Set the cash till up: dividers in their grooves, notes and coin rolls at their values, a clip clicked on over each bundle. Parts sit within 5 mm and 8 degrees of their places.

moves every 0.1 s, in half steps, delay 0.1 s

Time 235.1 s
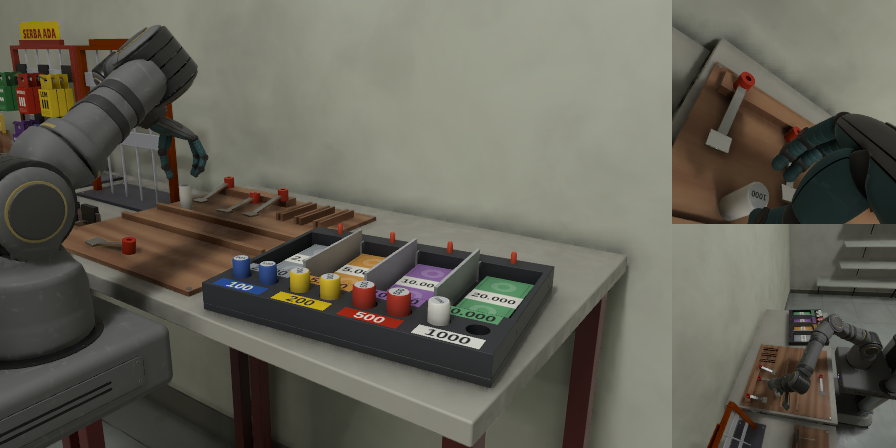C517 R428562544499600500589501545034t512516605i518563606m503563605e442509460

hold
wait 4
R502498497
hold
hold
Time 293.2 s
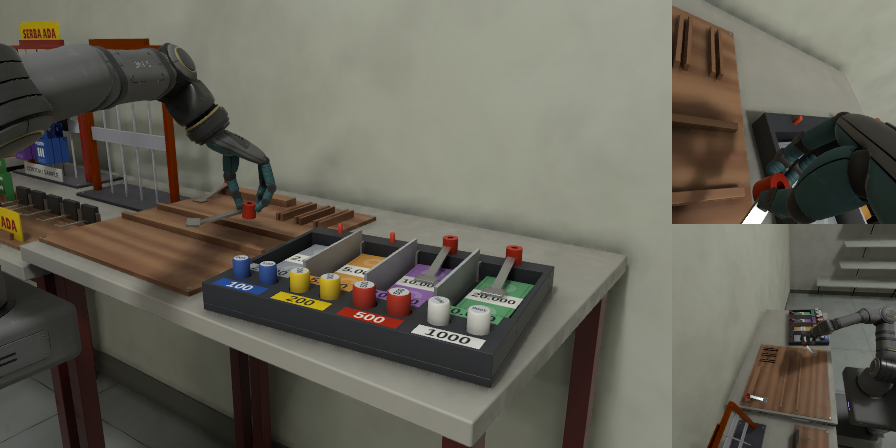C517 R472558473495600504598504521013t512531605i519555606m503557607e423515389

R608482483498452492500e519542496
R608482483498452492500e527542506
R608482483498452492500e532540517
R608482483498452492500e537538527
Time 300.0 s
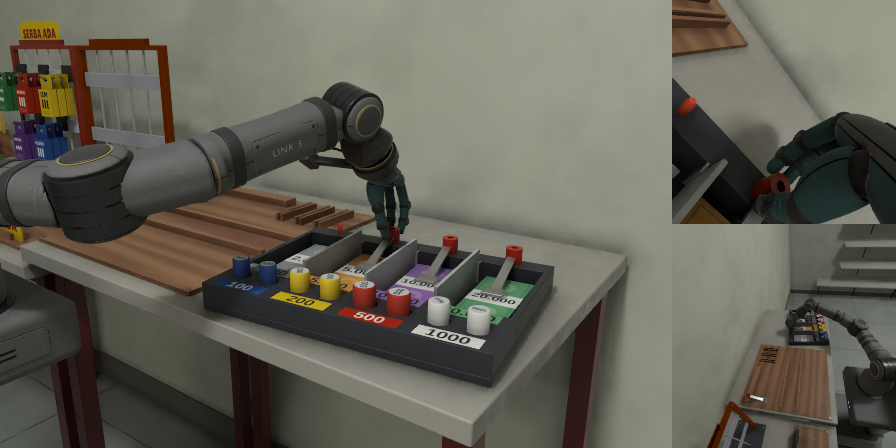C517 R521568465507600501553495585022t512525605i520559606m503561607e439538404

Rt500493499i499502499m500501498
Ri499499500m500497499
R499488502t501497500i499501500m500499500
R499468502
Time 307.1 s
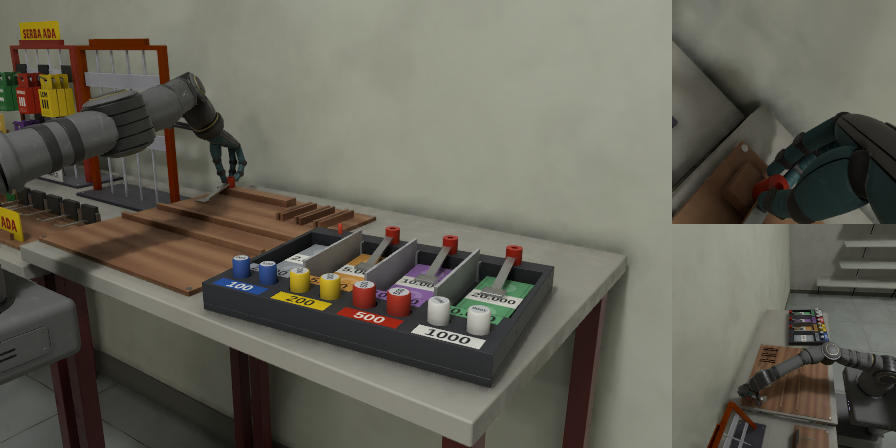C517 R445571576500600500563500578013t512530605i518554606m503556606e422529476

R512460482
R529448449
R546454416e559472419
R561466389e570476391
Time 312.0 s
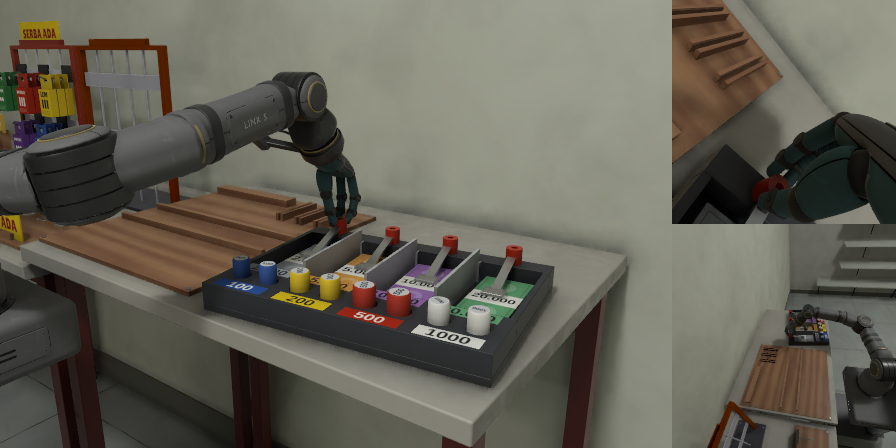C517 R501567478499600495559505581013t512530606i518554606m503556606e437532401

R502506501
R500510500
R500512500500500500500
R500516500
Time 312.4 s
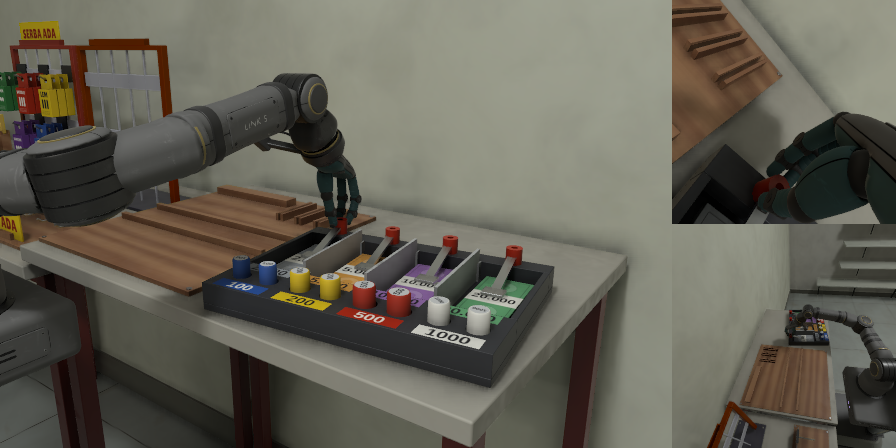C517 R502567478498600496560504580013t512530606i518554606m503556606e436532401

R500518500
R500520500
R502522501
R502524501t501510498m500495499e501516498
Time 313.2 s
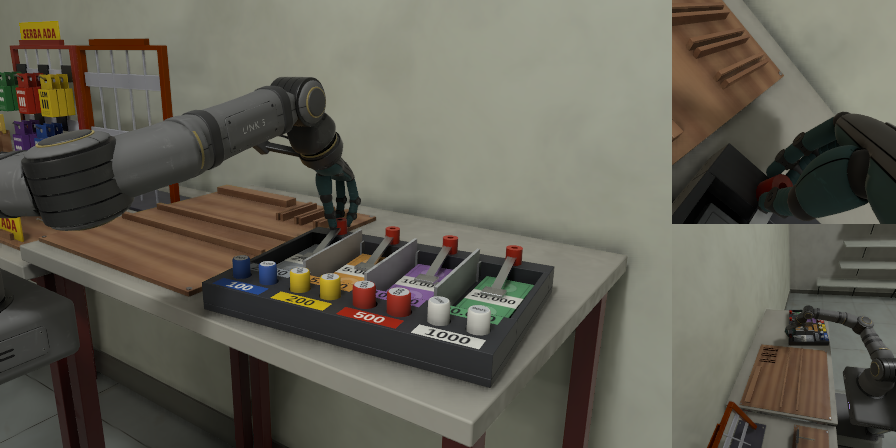C517 R501568478499600496560504580012t511530606i518553606m502557606e437533401

hold
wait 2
R503520499
R503512499
R503502499
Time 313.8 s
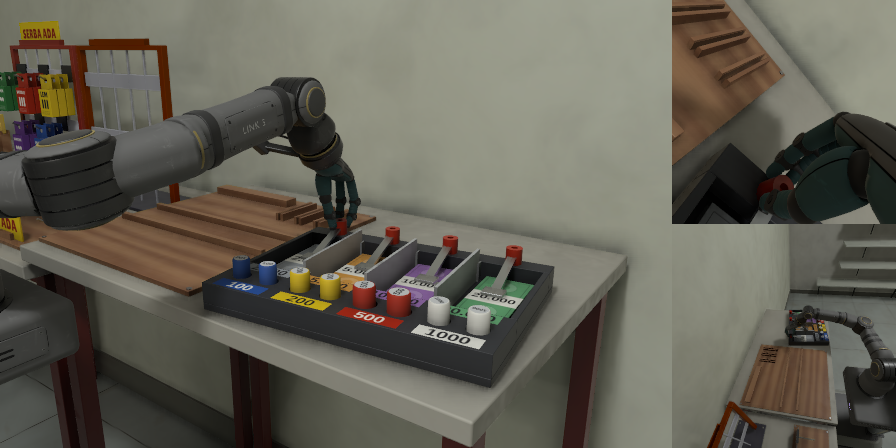C517 R501568478499600496560504580012t511530605i518553606m502557606e437533401

R503494499
R503490499
R503488499
hold
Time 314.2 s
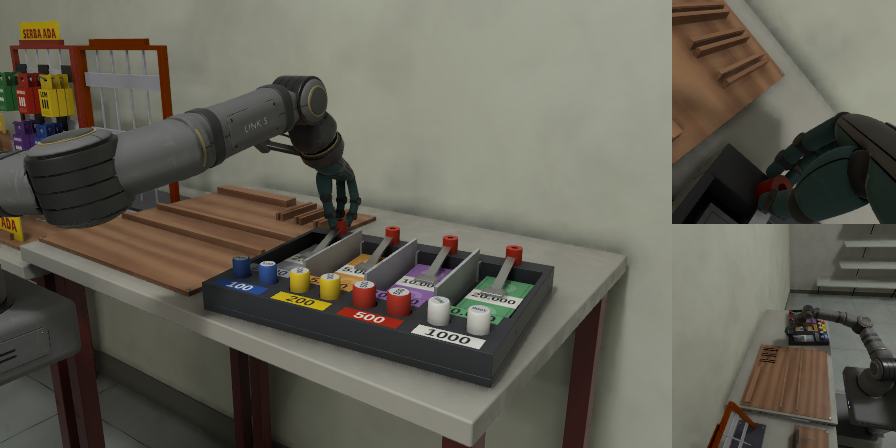C517 R501568478498600496560505580012t511530605i518553606m502557607e437533401

Rt500508498
hold
Rt499507498
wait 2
R500498500t500504499i500498499m500498499
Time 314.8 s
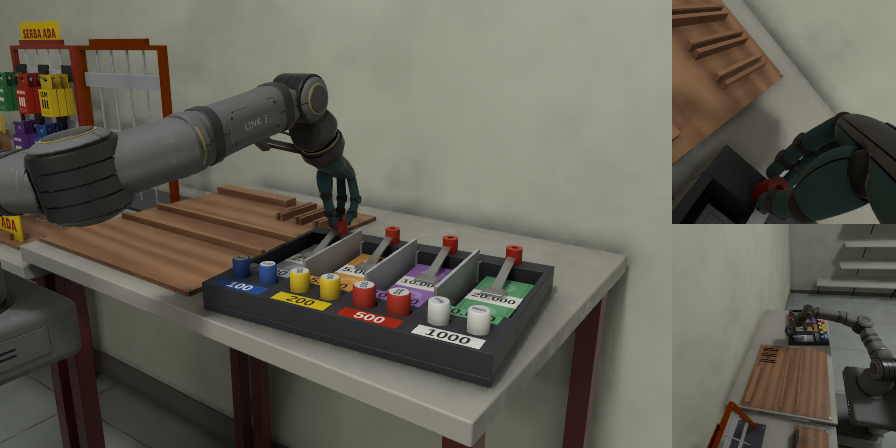C517 R502567478498600496560504580013t512529606i518553606m502556607e437532401

R501500498t500501500i500501500m500501500
R501502498t500499500
Rt500498500i500502500m500502500
Rt500498500i500502500m500502500
Rt500497500i500503500m500503500
Rt500490499i499508499m501507499
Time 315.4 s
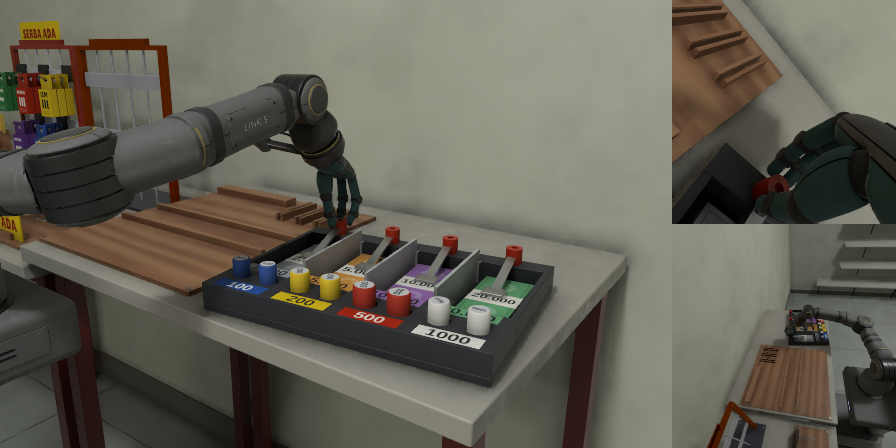C517 R502567478498600496560504580019t512526606i519556606m502559607e437532401

Rm501505499
Rt501494499i499503500m501501499
R499498502t501499499i500498500m501496499
R499482502t501496499i500502500m501501499
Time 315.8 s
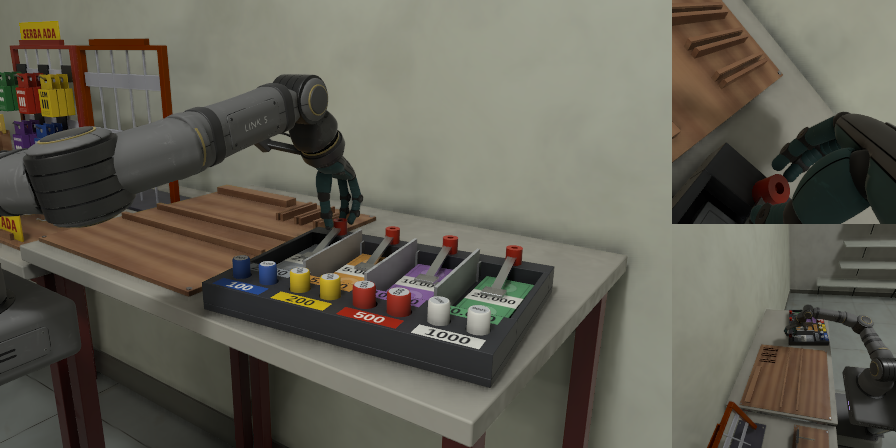C517 R502567478498600496560504580030t513519605i518561605m503562606e437532401

R499456502t500490500i500508500m500508500e503486509
R498420496t500484500i500515500m500515500e499472509
R496390492t500482500i500517500m500517500e497458512
R485376476501500498500t500481500i500518500m500518500e488450499
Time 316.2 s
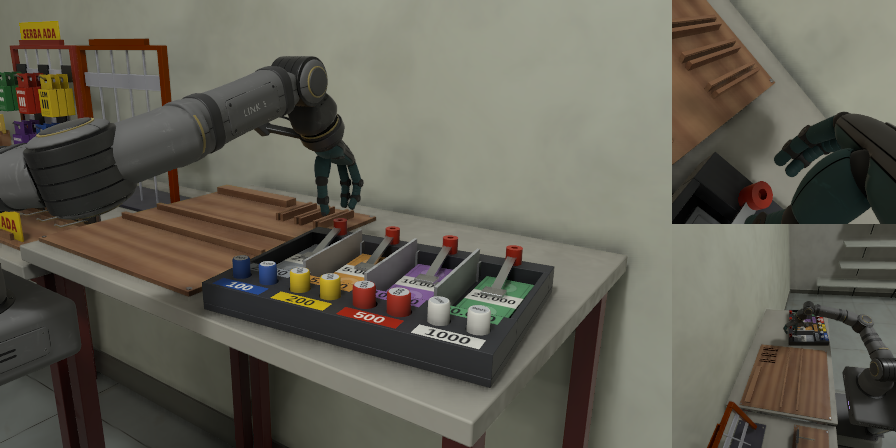C517 R501557477498600496560504580056t513505605i518574606m503574606e436529402

R473374461t500484499m500515500e478452486
R458394436504500498500i500509498e463468454
R445422416506500499500e452484432
R445458416506500499500e450500426
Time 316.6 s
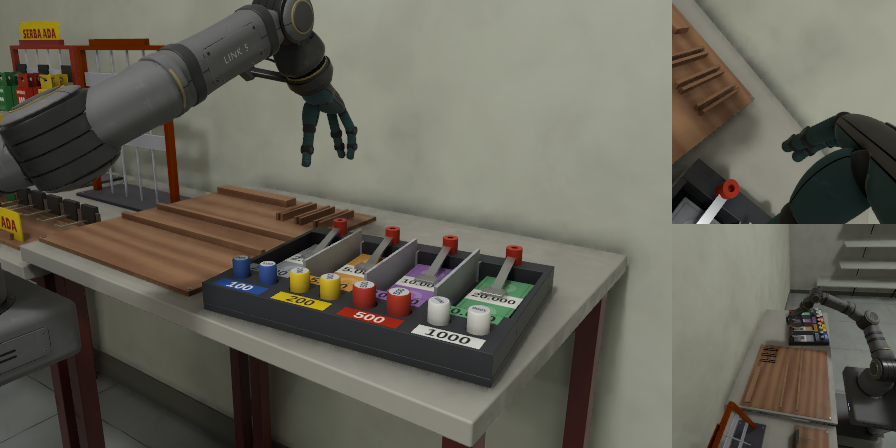C517 R496538468500600498560502580080t513490603i518586605m503589606e432522396

R455490430e455514434
R473506458
R487508480
hold
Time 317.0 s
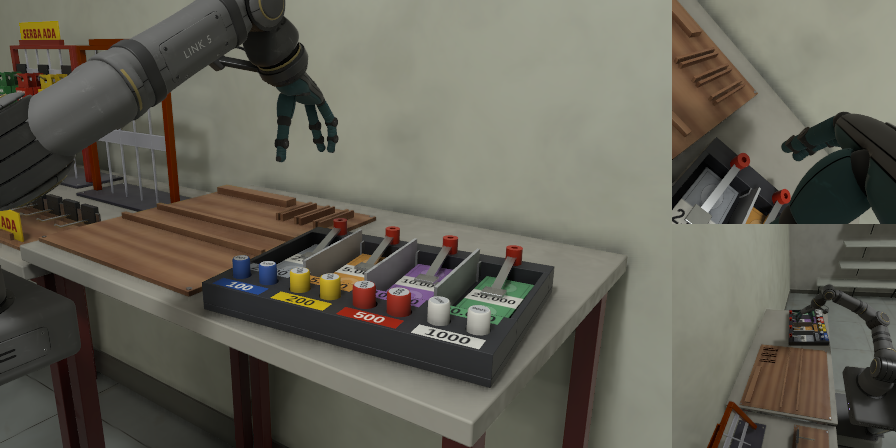C517 R490537459500600500560500580080t513490603i518586605m503589606e426524388

hold
hold
hold
hold
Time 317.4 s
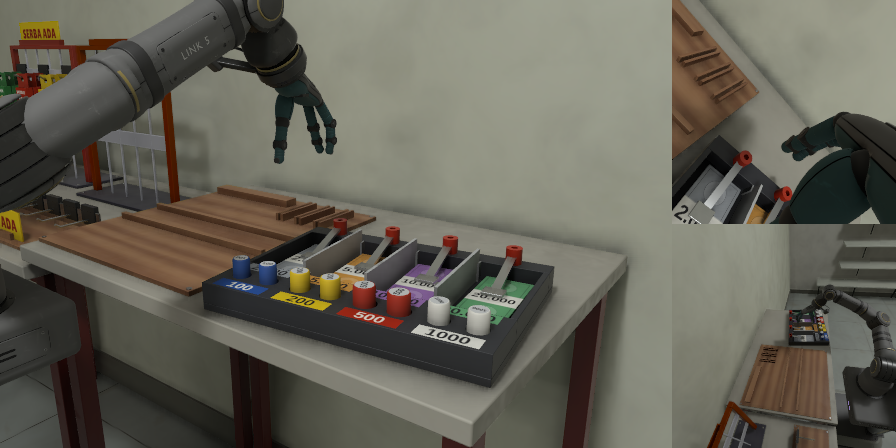C517 R490537459500600499560501580080t513490603i518586605m503589606e426524387

hold
hold
hold
hold
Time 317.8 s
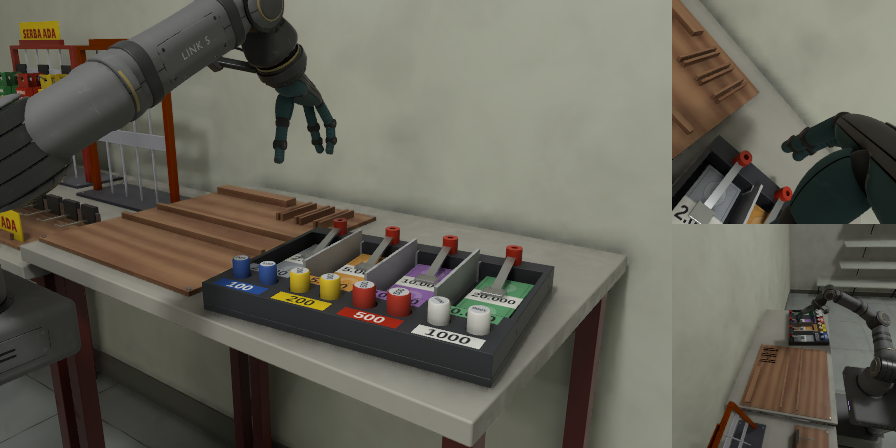C517 R490537459500600499560501580080t513490603i518586605m503589606e426524388

hold
hold
hold
hold
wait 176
done
